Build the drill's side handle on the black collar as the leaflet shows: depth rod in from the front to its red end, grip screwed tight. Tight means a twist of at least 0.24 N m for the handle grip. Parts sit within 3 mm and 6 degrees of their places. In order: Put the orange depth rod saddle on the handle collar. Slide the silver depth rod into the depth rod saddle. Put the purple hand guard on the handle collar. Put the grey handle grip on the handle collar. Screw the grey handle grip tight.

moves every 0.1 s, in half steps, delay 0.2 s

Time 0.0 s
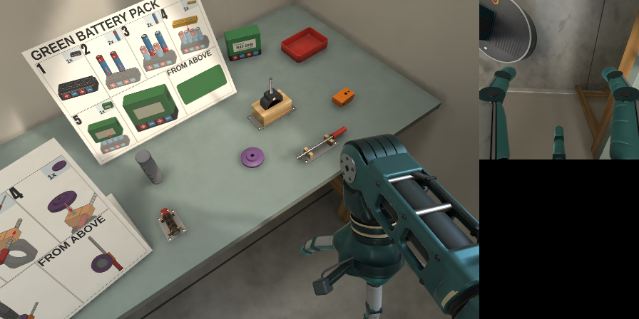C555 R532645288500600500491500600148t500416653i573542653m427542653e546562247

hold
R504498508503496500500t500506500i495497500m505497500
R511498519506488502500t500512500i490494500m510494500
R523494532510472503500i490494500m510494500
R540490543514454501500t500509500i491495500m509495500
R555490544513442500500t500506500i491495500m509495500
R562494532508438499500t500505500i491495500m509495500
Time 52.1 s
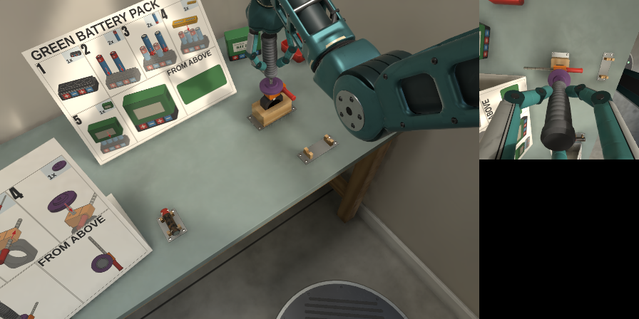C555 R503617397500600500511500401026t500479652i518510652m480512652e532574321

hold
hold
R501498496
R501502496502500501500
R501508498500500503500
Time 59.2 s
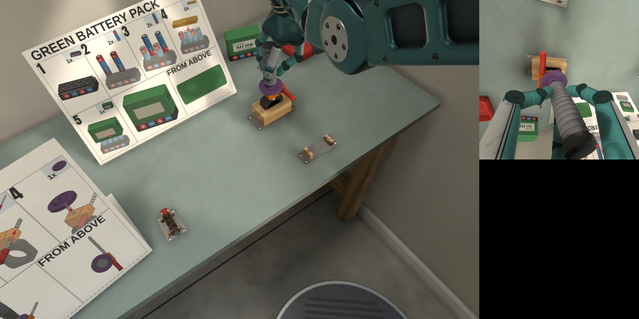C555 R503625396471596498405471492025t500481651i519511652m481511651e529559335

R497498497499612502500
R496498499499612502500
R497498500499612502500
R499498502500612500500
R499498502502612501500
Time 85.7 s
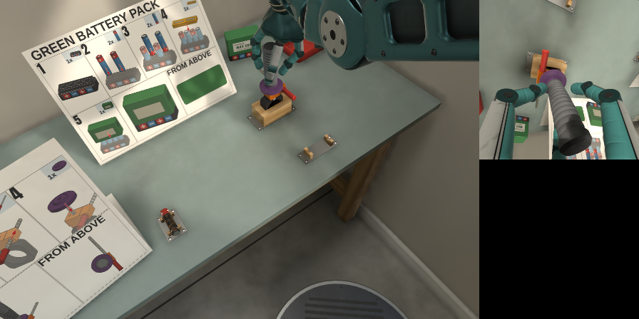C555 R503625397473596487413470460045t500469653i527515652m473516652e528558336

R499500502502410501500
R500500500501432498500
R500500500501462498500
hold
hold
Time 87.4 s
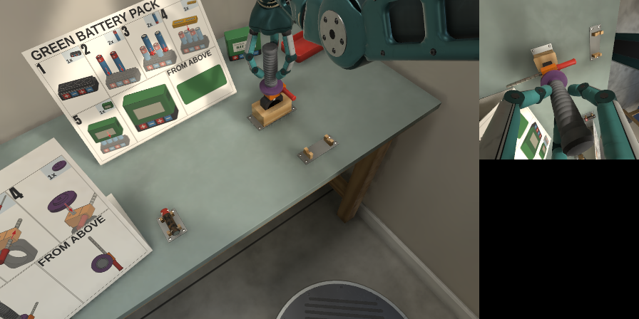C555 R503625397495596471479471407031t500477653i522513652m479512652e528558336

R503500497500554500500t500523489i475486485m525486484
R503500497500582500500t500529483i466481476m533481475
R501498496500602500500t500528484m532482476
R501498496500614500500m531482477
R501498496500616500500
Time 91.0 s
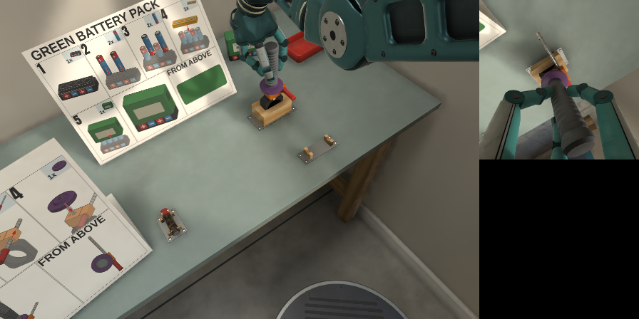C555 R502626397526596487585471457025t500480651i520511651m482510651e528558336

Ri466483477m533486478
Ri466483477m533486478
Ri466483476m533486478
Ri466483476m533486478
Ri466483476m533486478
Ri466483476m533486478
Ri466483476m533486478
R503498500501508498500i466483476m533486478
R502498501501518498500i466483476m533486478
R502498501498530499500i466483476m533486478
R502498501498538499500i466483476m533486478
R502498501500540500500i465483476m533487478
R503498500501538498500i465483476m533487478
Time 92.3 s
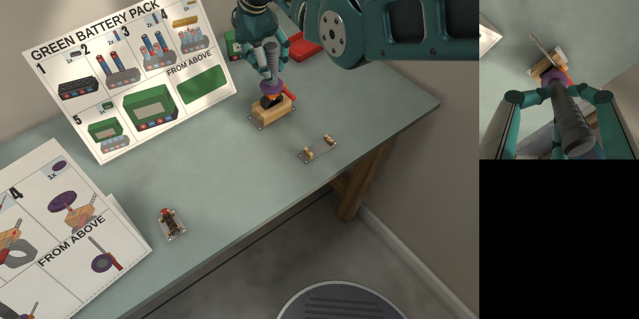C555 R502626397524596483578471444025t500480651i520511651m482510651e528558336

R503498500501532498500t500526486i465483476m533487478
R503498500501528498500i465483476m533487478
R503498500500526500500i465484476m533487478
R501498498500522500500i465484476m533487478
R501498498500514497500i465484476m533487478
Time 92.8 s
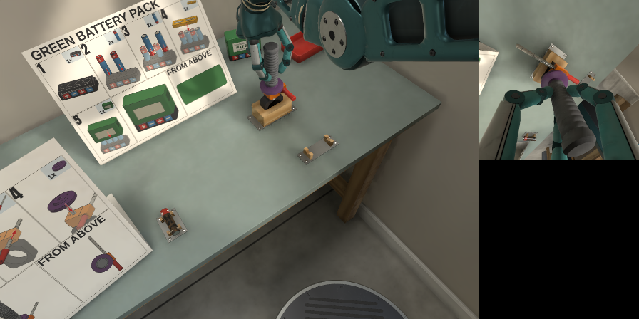C555 R502626397518596477559471424025t500480651i520512651m482510651e528558336

R501498498500508497500i465484476m534487478
Rt500525486i465484477m534487478
Ri466484477m534487478
Ri466484476m534487477
R503498497500502500500t500513494i481491491m519493491
R503498497500498500500t500501500i499500500m501500500
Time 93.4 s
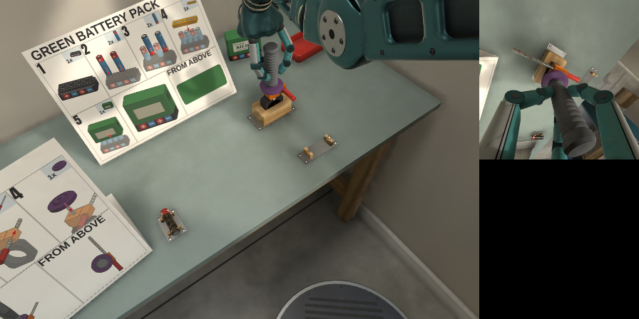C555 R502626397516596476553471420025t500481651i520512651m482510651e528558336

R501498498500486500500t500499500i501500500m499500500
R501500498501466498500t500498500i501500500m499501500
R501500498500440500500t500498499i501500499m499501499
R498500499498412499500t500498499i501501499m498501499
R498498499500396500500t500492500i505503500m493504500
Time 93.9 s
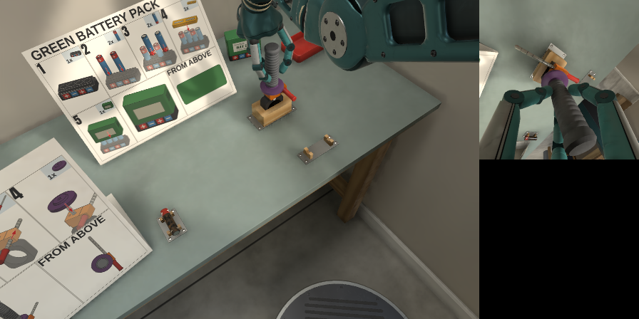C555 R503626397519596478562471427030t500478652i522513652m480511652e529558336

R497498497500388500500t500491501m492505500
R499498494500388500500t500493501i503502501m494503501
R500496497500388500500
R503498497500390500500
R503500497498390499500m501500500
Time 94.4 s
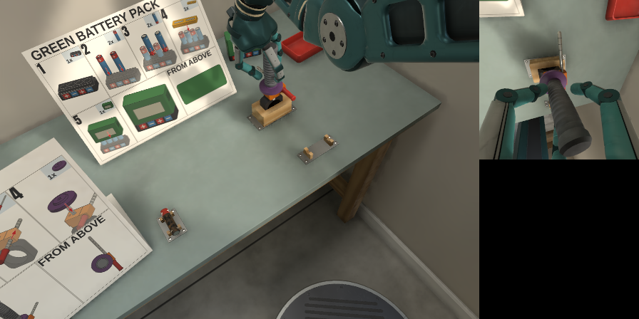C555 R503625397530595503595470506045t500469652i526515652m473516652e528559336

R503500497498400499500
R500498500497420500500
R500500500499448502500
R500500500500476500500
R501500498
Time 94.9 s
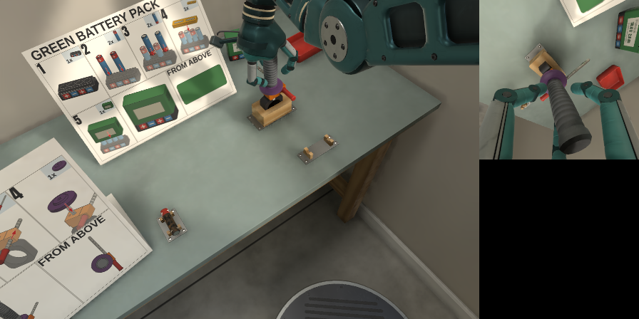C555 R503625396516596525552470580046t500468652i527515652m473516652e528559336

hold
hold
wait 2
R499502502
hold
R500500500
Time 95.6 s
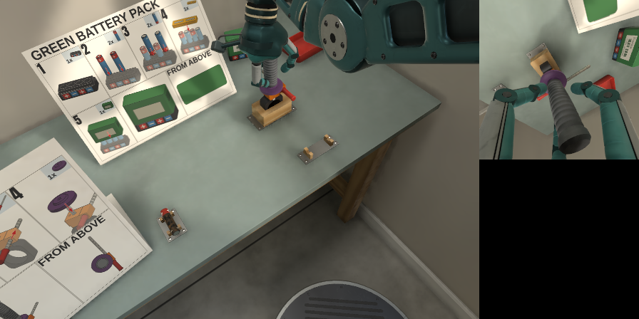C555 R503625396513596526544470585046t500468652i527515652m473516652e528559336

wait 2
Rt500502500i498499500m502499500
Rt500504500i496498500m504498500
Ri496498500m504498500
Rt500504500i496498500m504498500
Rt500504500i496498500m504498500
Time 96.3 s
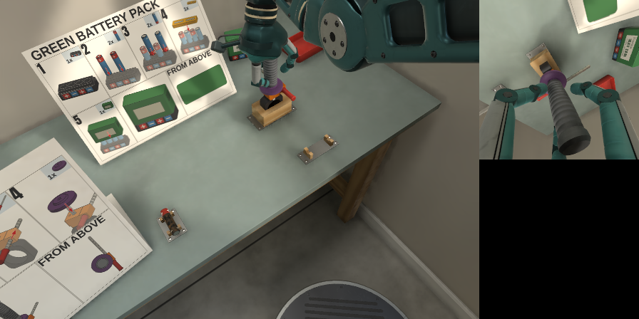C555 R502625396513596526544470585043t500470652i525515652m474515652e528559336

Ri496498500m504498500
Rt500504501i496498500m504498500
Rt500504500i496498500m504497500
R500500500500504500500t500499500i496497500m501500500
R499500502500526500500t500506498i493496497m508496497
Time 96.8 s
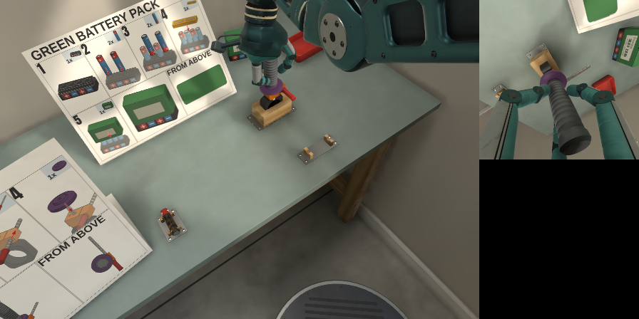C555 R502625396513596526544470585031t500475652i520512653m479512653e528559336

R499502502500554500500t500517492i480488488m521488488
R500500503500582500500t500527486i470483478m532481478
R499500504500602500500t500528484i468482476m534480474
R499498504500606500500t500526486m535480474
R500498503502598501500i471483478m535479473
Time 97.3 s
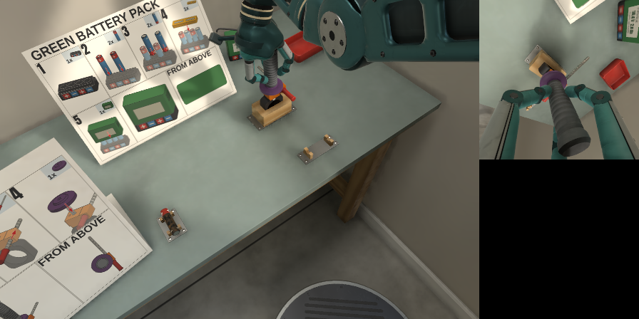C555 R502625396522596520571471564026t500478651i517510652m480511653e528558336

R502498501503586500500
R502500501503578500500i471484479m535480474
R500500500503568500500
R502500501503560500500
R501500498501550498500
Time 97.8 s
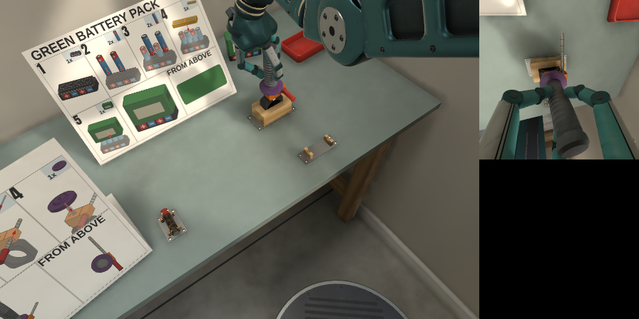C555 R502625397529596499596471499025t500479651i516509651m480512653e528557337

R501500496501542498500t500523488i474486482m538477472
R498500493501526498500t500521489i478489485m540476471
Ri479491486m540476470
Rt499521488i479491486m540475470
Rt499522488i479492487m540475470
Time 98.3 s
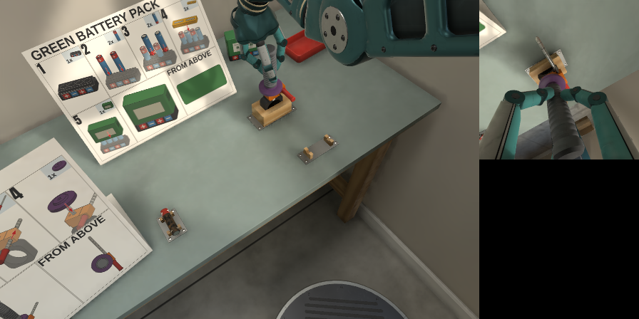C555 R503625398526596487586471458022t500482650i510506648m475514654e528557337

Rt499517492i484494491m532480480
Rt500506497i494498497m512493495
Rt500499500i501500500m499500500
R499502494498504499500t500499500
R498502496t500499500i501501500m498501500
Rt500498500i501500500m498501500
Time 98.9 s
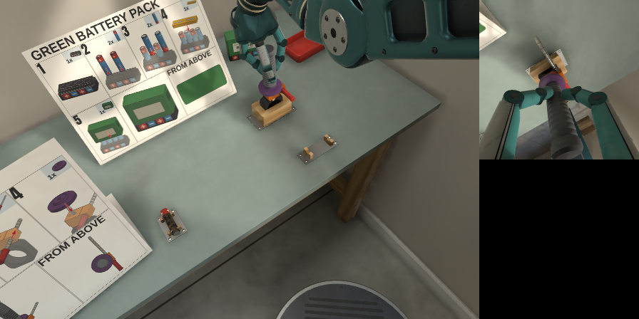C555 R503625397526596488586471457025t500480651i511507649m475515654e528558336

Rt500494500i506504500m496502499
Rt500486501i516509501m493504498
Rt500482501i525514501m490506498
Rt500486501i518511502m493504499
Ri510506502
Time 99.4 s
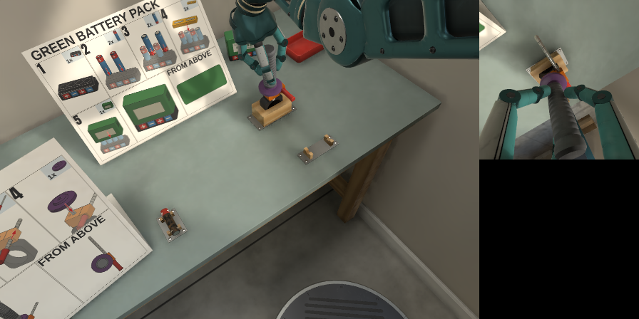C555 R502625397526596487585471456034t500475651i516509650m471517654e528558337

hold
Rt500499501i500500501m501500500
R501498498
R501494498
R500486500
R502472501
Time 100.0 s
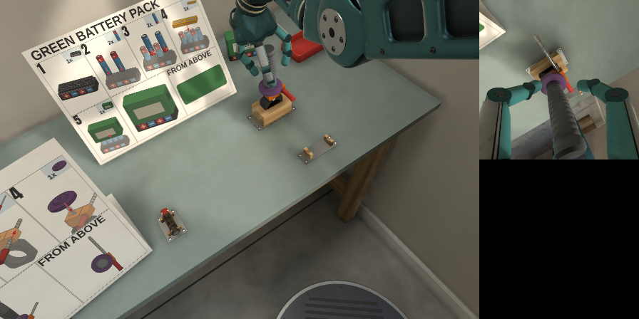C555 R502625397526596487585471456066t500459653i536521653m464521653e528558336

R500452500
R500432500
R500418497
R503414490
R510424472
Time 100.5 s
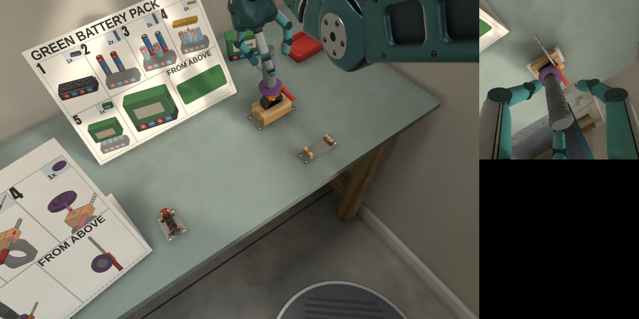C555 R502615397526596487585471456066t500459653i536521653m464521653e528558336

R518440455
R524458442
R527474437
R523486449
R515492466
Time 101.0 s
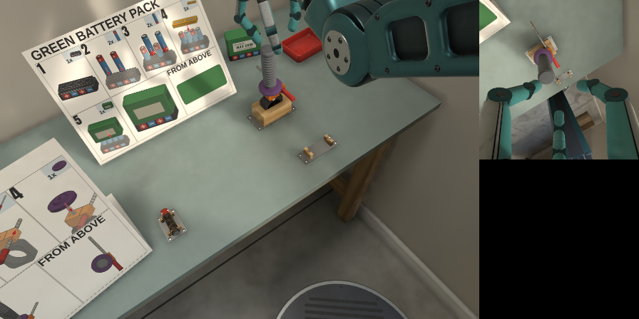C555 R506597389526596488585471456066t500459653i536521653m464521653e530563332

R507496485
hold
hold
hold
R501500498
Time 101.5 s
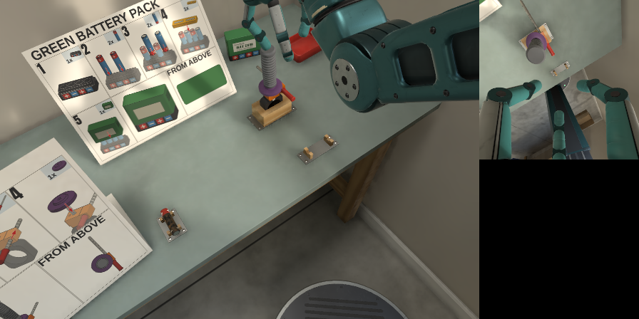C555 R509595381526596487585471456066t500459653i536521653m464521653e532568328

hold
hold
hold
hold
hold
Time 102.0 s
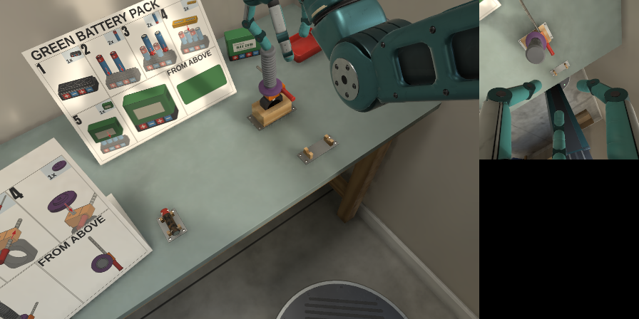C555 R509595380526596487585471456066t500459653i536521653m464521653e532568328

hold
hold
hold
hold
hold
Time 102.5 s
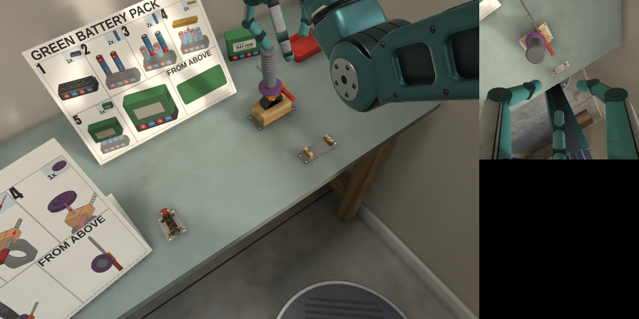C555 R509595381526596487585471456066t500459653i536521653m464521653e532568328

hold
hold
hold
hold
hold
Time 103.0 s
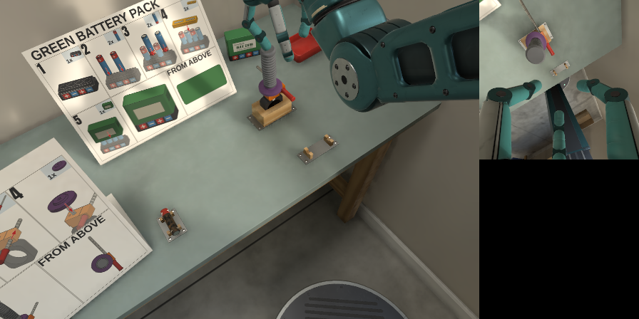C555 R509595381526596487585471456066t500459653i536521653m464521653e532568328

done
